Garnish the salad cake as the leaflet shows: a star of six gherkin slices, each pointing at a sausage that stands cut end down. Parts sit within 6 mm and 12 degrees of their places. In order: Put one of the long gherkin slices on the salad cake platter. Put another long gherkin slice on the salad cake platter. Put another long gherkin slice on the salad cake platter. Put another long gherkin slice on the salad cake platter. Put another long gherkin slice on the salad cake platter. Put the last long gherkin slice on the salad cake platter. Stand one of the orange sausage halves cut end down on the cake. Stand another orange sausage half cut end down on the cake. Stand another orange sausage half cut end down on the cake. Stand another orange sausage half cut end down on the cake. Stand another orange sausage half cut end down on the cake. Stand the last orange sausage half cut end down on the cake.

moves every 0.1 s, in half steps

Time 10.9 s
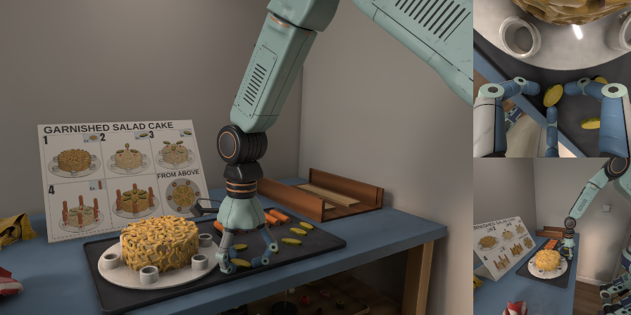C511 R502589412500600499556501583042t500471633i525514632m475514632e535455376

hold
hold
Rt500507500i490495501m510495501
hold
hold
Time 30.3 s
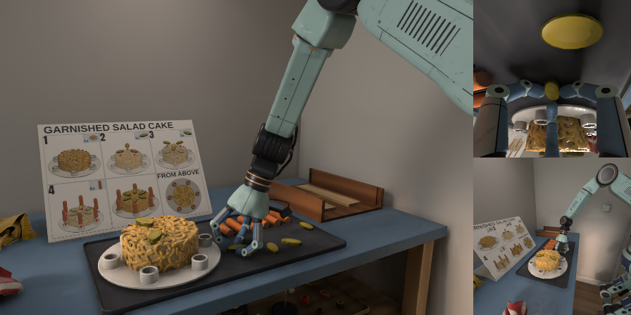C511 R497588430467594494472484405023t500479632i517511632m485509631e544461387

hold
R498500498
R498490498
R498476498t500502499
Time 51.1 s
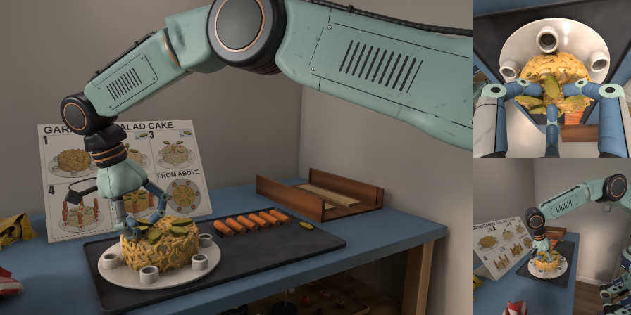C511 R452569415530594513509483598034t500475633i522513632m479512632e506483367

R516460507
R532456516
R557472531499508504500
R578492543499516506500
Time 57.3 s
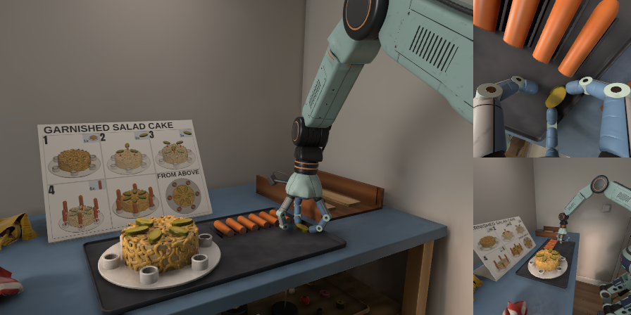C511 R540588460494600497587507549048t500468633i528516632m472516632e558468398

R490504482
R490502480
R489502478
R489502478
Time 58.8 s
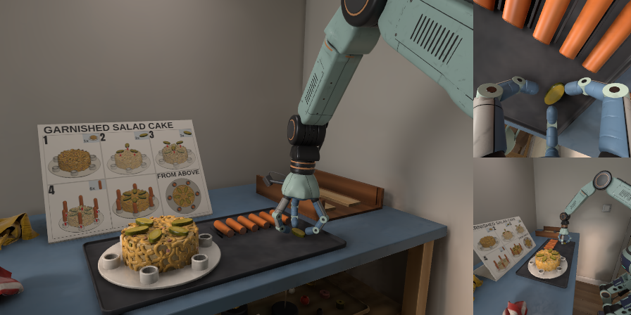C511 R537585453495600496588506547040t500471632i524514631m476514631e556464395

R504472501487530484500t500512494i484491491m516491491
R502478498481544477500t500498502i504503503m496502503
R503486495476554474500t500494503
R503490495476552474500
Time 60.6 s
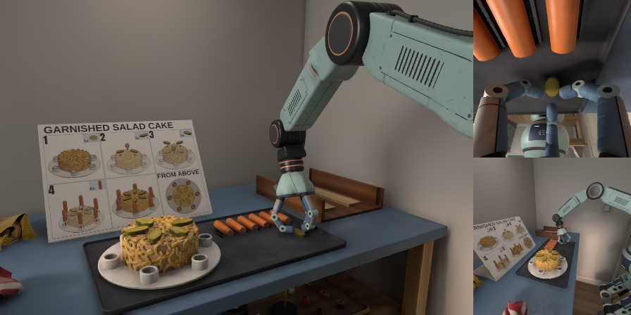C511 R540587451513594468598484493025t500478630i517510629m483510629e552478402

R500510500t500496503i506503504m495503504
Ri509503506
Rt500496503i512504508
Rt500498501i512504508
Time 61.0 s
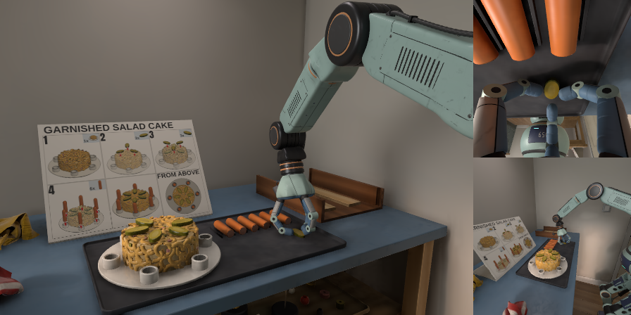C511 R540587451513594470598484492032t500475632i519512631m479512632e552478402

Ri507502504
Rt500506500i498498501m504497500
Ri497498501
hold
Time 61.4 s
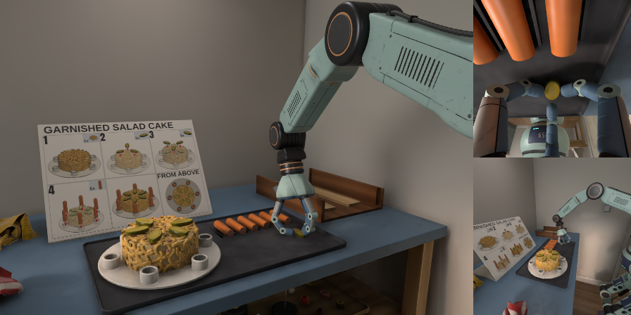C511 R540587451513594470598484492028t500479632i519512632m481511633e552478402

R500502500t500498500i499499501m504498500
Rt500500499i498498499m502499499
Rt500501499i498497498m502499498
R500502498t500503499i497497498m502499498
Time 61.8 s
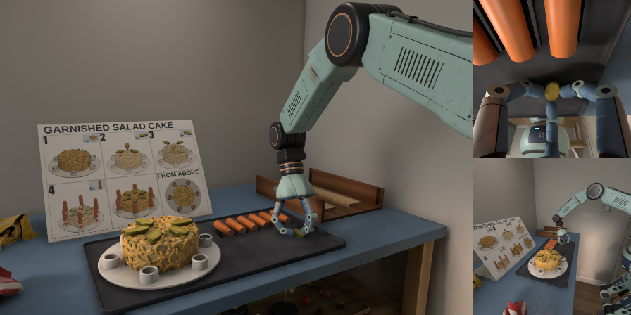C511 R540588451513594470598484492024t500479632i518511632m484509632e552479402

Ri498497499
hold
hold
R498490498i498497499m501499500
R491478498
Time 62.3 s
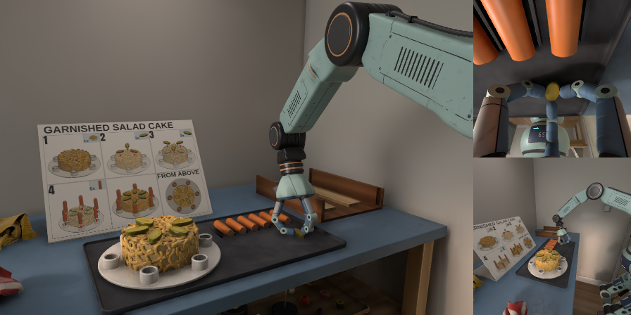C511 R540587451513594469598484492022t500480632i517511632m485508631e552478402

R472464491m500500501
R450456486500502500500
R433458481500506500500
R422462479498510500500i499497499
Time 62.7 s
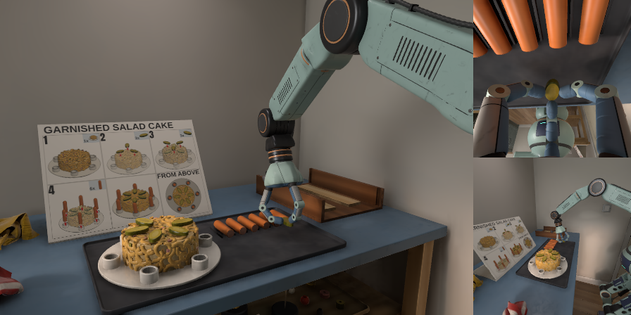C511 R530578448513594469598484490022t500480632i517511632m485508631e548474398

R414468479498514500500
R407472476500516500500
R405474474500516500500
R405476472500516500500
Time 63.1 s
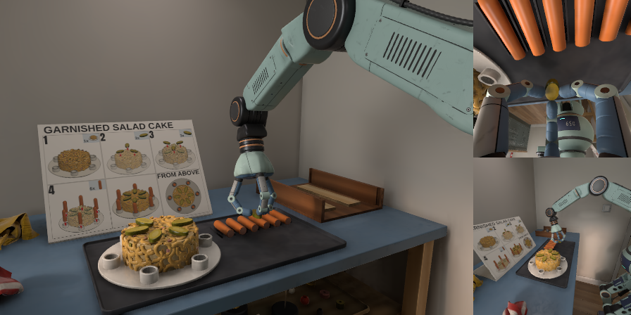C511 R510572442509594468597484480022t500480632i517510632m485508631e540473394

R403478473500516500500
R401480473498516502500
R401482473498516502500
R405484474500516500500
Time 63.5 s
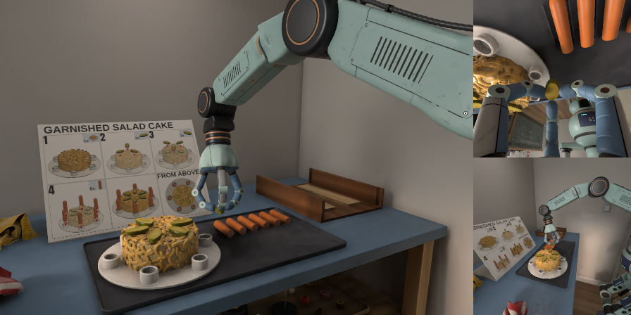C511 R488567436505594467593484468022t500480632i518510632m485508631e532477391

R409486475500514500500
R413488475500512500500
R420492477
R429496480500504502500
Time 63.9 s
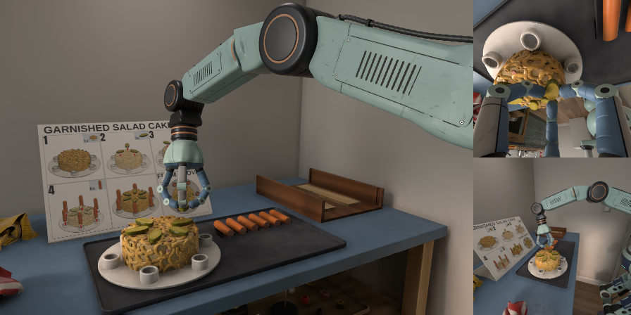C511 R469564431503594467590483460022t500480632i518510632m485508631e523485388

R448502486
R470506492
R487508496
hold
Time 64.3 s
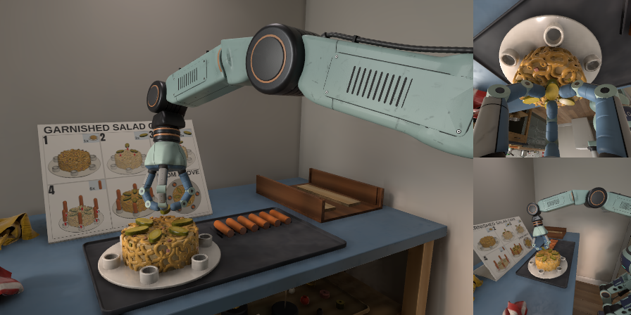C511 R461565428502594467590484459022t500480632i518510632m485508631e519491387

R500500500
hold
hold
hold
R500510502500502500500
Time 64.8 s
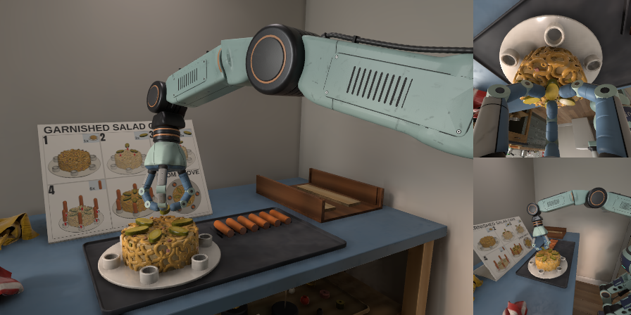C511 R461565428501594467590484459022t500480632i518510632m485508631e519491387

R498520502500504500500
R498524502500504500500
R498520502
hold
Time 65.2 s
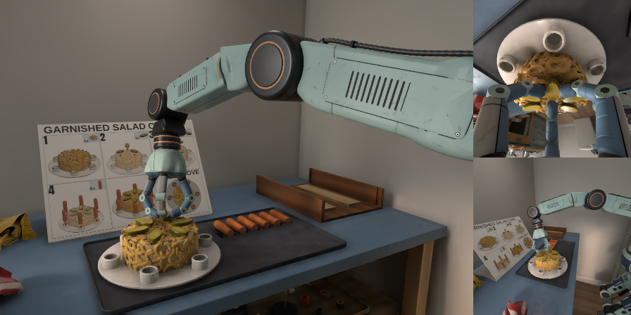C511 R461570429501594467589484457022t500480632i518510632m485508631e519493388

hold
hold
Rt500501500i499499500
Rt500500501i499500500
Rt500498500i502501500m498501500
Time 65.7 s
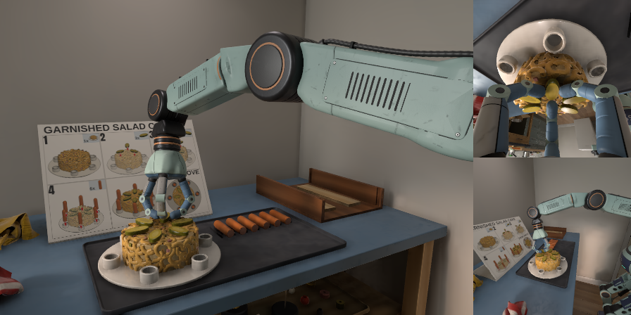C511 R461570429501594467589484457022t500480633i518510632m485508631e519493388

Rt500495500i504502500m496502500
Rt500495500i505502500m495503500
Rt500497500i503501500m495503501
Ri501501500
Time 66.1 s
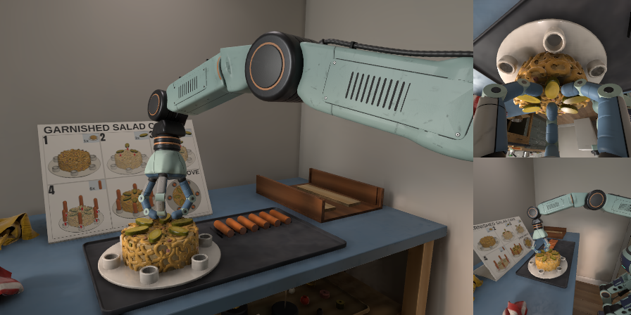C511 R461570429501594467589484457032t500475633i522512632m481511632e519493388

Rm497502501
hold
hold
R500494500i501500500
R500482500
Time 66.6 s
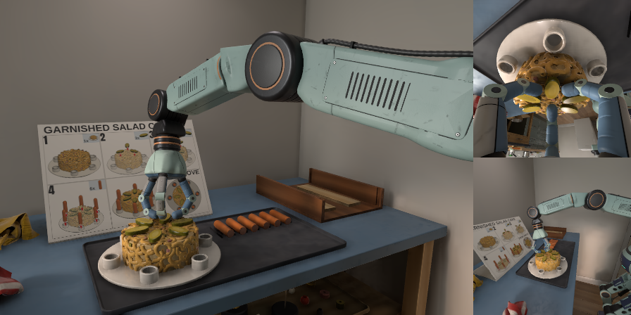C511 R461569429501594467589484457034t500475633i521513632m478512632e519493388

R502468500500494502500
R506452501499484504500
R511452502498468511500
R513468502498446519500
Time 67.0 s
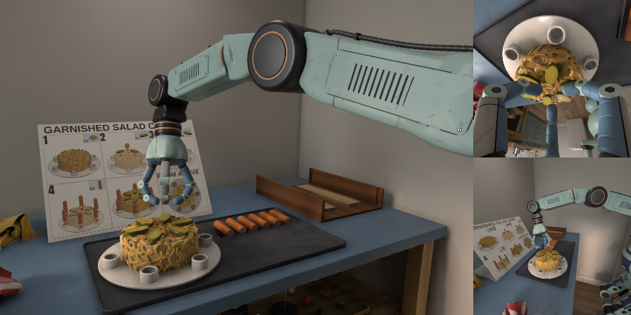C511 R462561429501594467594488469035t500475633i522513632m478513632e520489387

R514480499497432523500
R514486499495428524500
R515486501495426524500
R515486501497426525500
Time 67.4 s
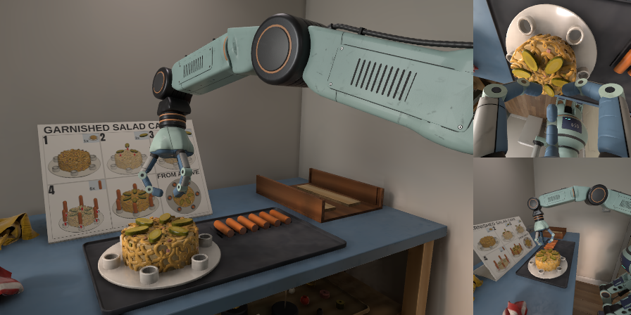C511 R465557429503594465597505523035t500475633i522513632m478513632e521487387

R515486501497426525500
R515486501497426525500
R515488501495426524500
R514486499495428524500
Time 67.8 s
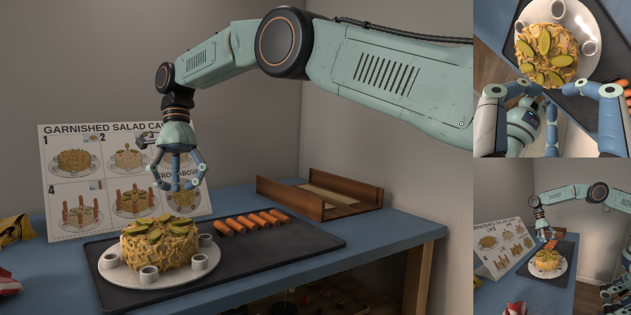C511 R468554429506593465568522570035t500475633i522513632m478513632e522485387

R515486501497430523500
R516486501498436521500
R514488499497450517500
R514488499498468511500
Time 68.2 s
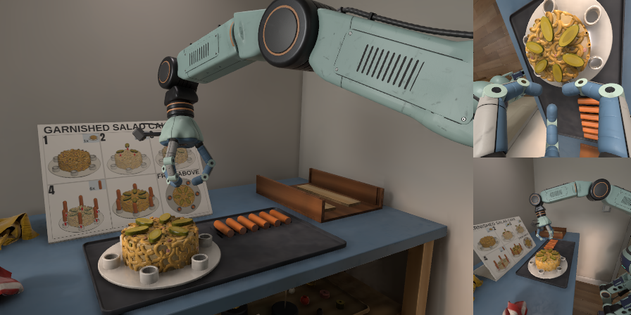C511 R472551429508594466525532592035t500475633i522513632m478513632e524481387

R511490502499484506500
hold
hold
hold
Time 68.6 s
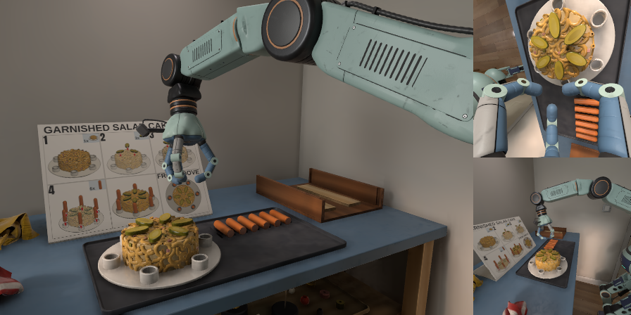C511 R473550429508594466517533593035t500475633i522513632m478513632e525479386

Rt500497502i502501502m498501502
Rt500486510i512507511m488507511
Rt500466516i530518516m470517516
Rt500452512i540523512m460523512
Ri536521504m463521504
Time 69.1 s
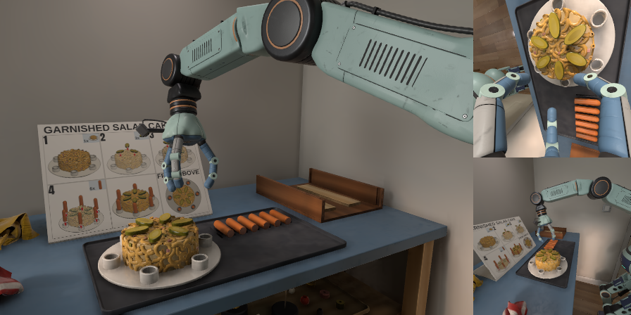C511 R473550429508594466517532593095t500444648i548527648m453527648e525479386

Rt500475498i523514498m476514498
Rt500489498
hold
hold
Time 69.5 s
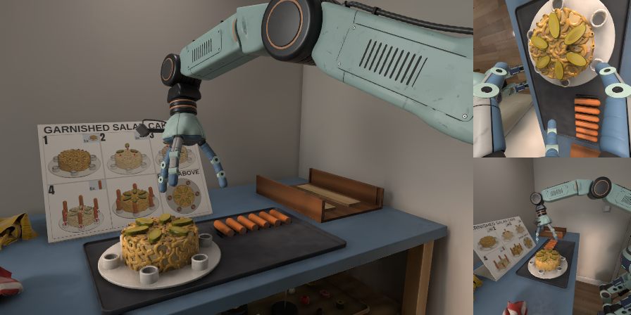C511 R473550429508594466517532593142t500418647i570541646m429541646e525479386

Ri501500500
R500494500t500512500i489493500m511494500
R502484500i489493500
R504476499498490502500t500511500i490494500m510494500
R510474500496472509500t500507499i491495499m509495499
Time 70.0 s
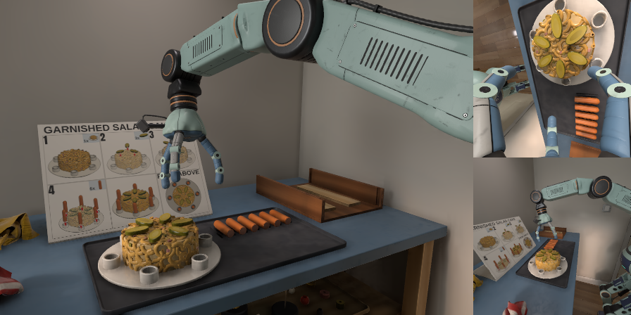C511 R473546429508594466514533593123t500430647i560535647m440535647e525478386

R513480502495454513500t500506500i490494500m510494500
R515488501491440518500t500505500i490494500m510494500
R512498500488434521500t500506500i489494500m511494500
R510502500488434521500t500507500i490494500m510494500
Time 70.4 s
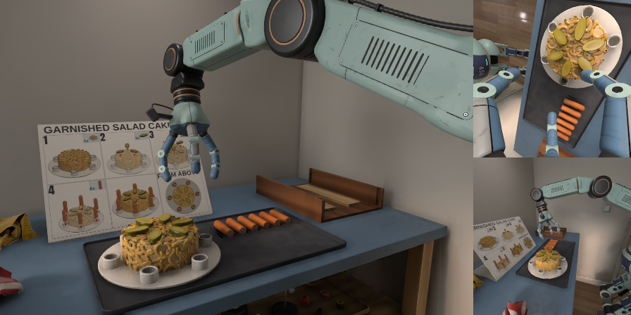C511 R476543429511593464471538588101t500437647i549528647m451528647e526478387

R510502500488434521500t500508500i490494500m510494500
R512504500486432521500t500508500i490494500m510494500
R512506500484432522500t500509500i490494500m510494500
R510506500484434524500t500509500i490494500m510494500
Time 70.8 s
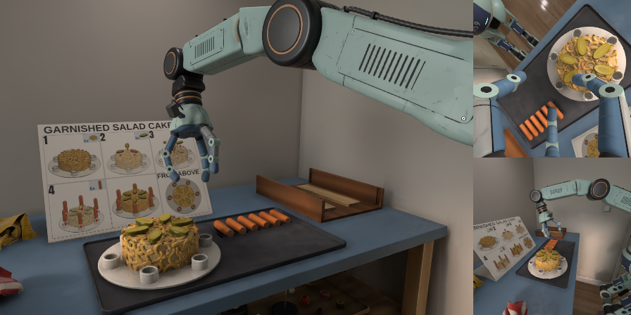C511 R479544429516591461427537557077t500447647i537521647m463521647e525481388

R510506500484434524500t500509500i490494500m511494500
R510506500482434524500t500511500i489494500m511494500
R510508500480434524500t500512500i489494500m511494500
R509508502480434524500t500512500i490494500m510494500
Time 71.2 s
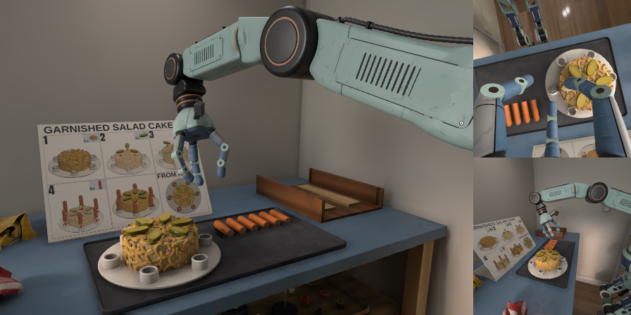C511 R481546429520588458404526509050t500460647i525514647m475515647e524485389

R510508500481434526500t500513500i495497500m505497500
R510508500479434527500t500513500i496498500m504497500
R510506500479436527500t500510500i499500500m501499500
R508510500479438527500t500507497i489494495m511494495
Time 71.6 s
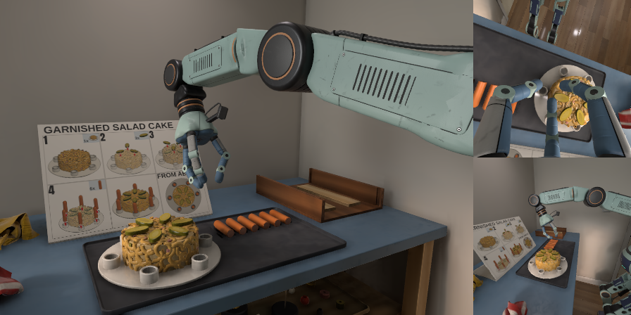C511 R484547429525586455409505459030t500475647i519511647m481511647e523490391

R508508500477438529500t500504500i499499500m501500500
R510510500477438527500t500508497i491495496m509495496
R516512501478446525500t500513494i486492492m514492492
R522518500481460518500t500500501i503502502m497502502
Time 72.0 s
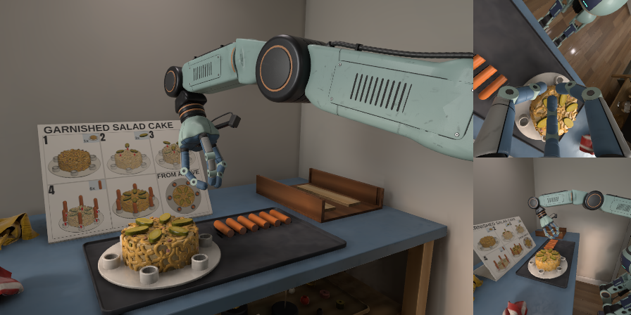C511 R486549429528583453438479425010t500484644i510506643m490506643e523494392

R524518499486476509500
R518514500i511506505
R512508500m495503502
R506502499m498501500
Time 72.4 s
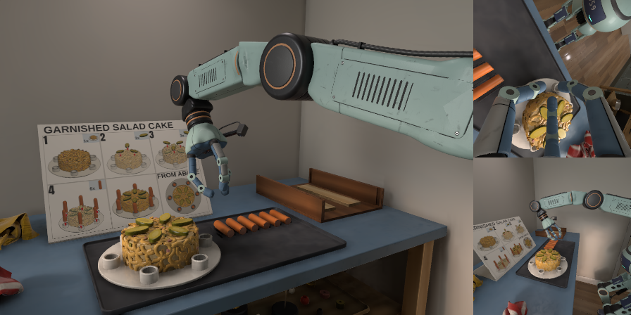C511 R490552429530581450447471420024t500480647i517510646m483510647e525492393

hold
hold
hold
B508496500
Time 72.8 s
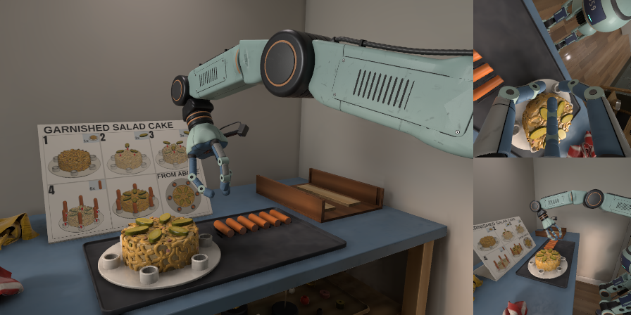C511 R491552429530581451447472420025t500480647i518510646m482510646e525492392

B522489499
B535483499
B544479498
B546478498
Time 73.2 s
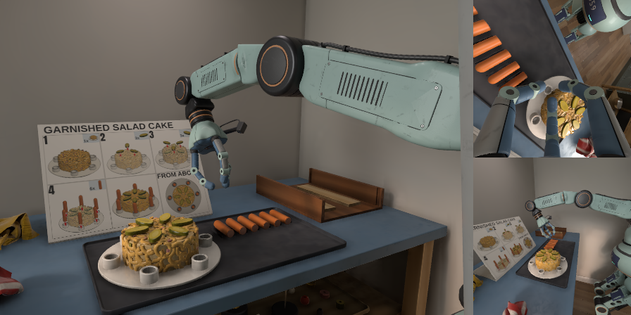C511 R490552447530581450446471421025t500480647i518510646m482510646e524492407

B541481498
B529486499
B514493500
hold
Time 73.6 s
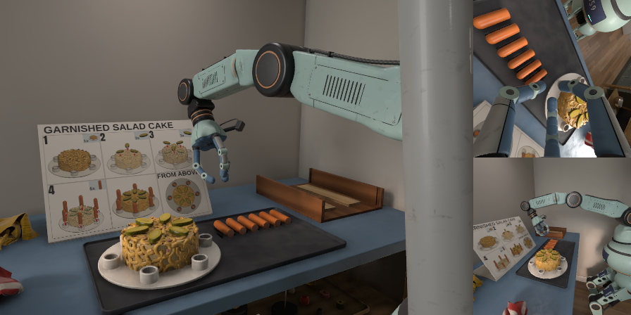C511 R489553460530581450446471421025t500480647i518510646m482510646e523492423

hold
hold
hold
hold
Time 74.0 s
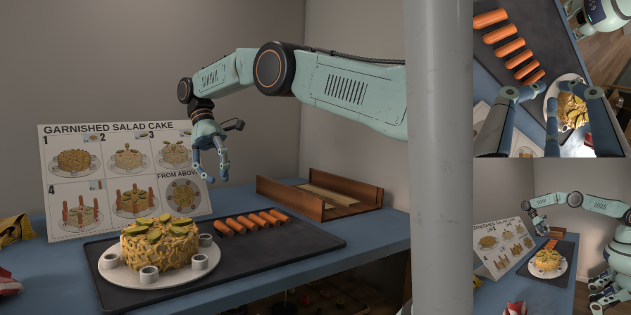C511 R489552459530581450446471421025t500480647i518510646m482510646e523492422

hold
R500510500
R500524502
R500546502
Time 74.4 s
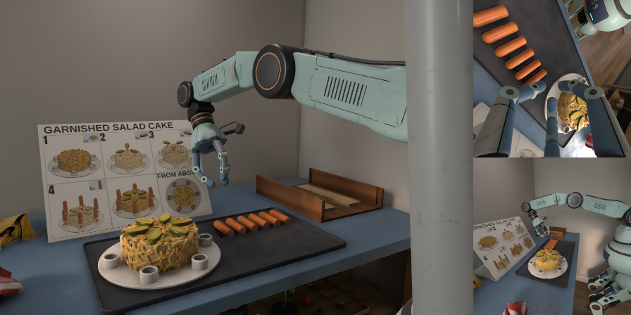C511 R489556459530581450446471421025t500480647i518510646m482510646e523493422

R498566502502500502500
R498574502
R498570502
R500554502
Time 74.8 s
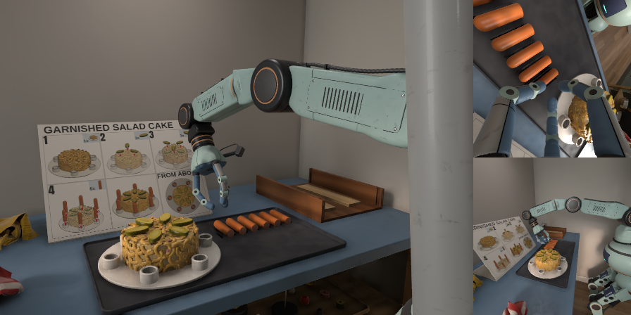C511 R489571460530582451446472420025t500480647i518510646m482510646e522499423

R500534502
hold
R500504500
hold
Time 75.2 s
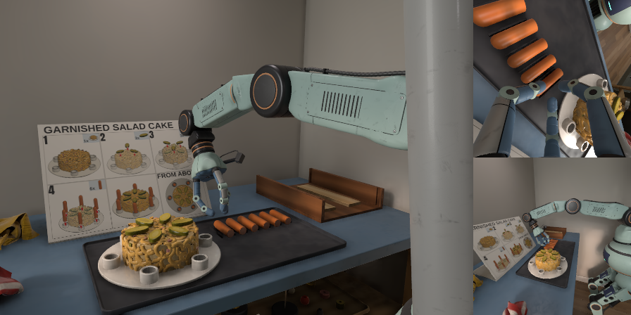C511 R489574460529582451446472420025t500480647i518510646m482510646e522502424

hold
hold
R514500507
R530500516
R551500529500500502500
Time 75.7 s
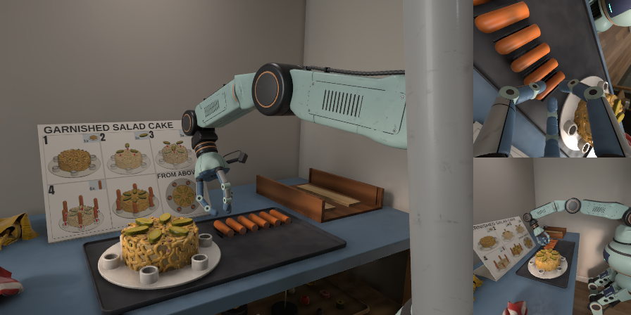C511 R492574461529582451446472420025t500480647i518510646m482510646e523501425

R564500536
R557500529
R537500521
R516500509
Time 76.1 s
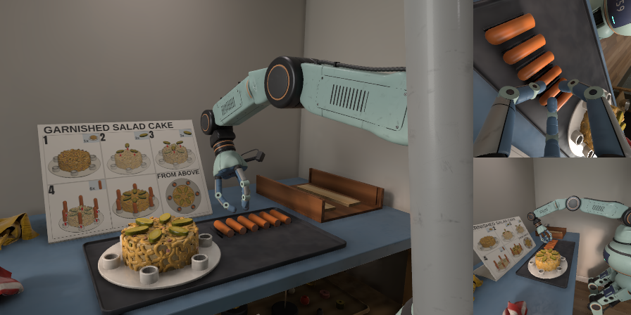C511 R503574468529582451447471420025t500480647i518510646m482510646e529498428

R507502503
hold
hold
hold
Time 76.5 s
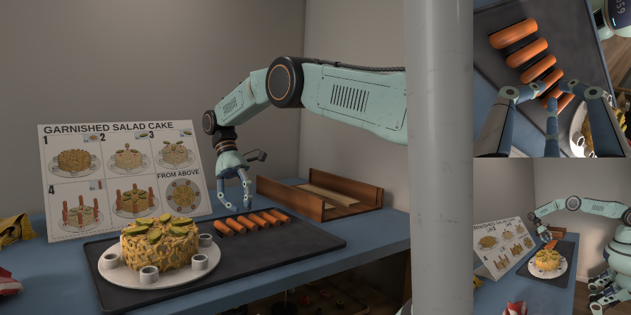C511 R504575468529582451447472420025t500480647i518510646m482510646e530497428

R512500508500506500500
R526498517502516502500
R540498525505538505500
R549498531506560507500
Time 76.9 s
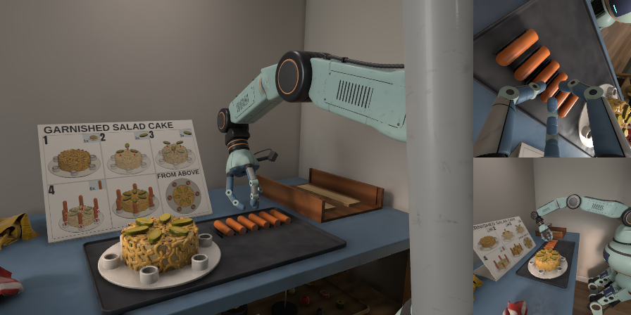C511 R510575472516584449432472432025t500480647i518510646m482510646e535495431

R552498534505572505500
R551498532505580503500
R551498531501584504500
R551496531499584504500
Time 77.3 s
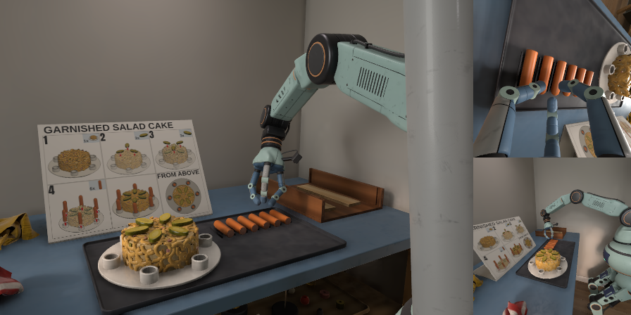C511 R520574479482585451406470483025t500480647i518510646m482510646e550485434

R551498531496582503500
R551498531494580501500
R549500529492576500500
R546498527492568500500
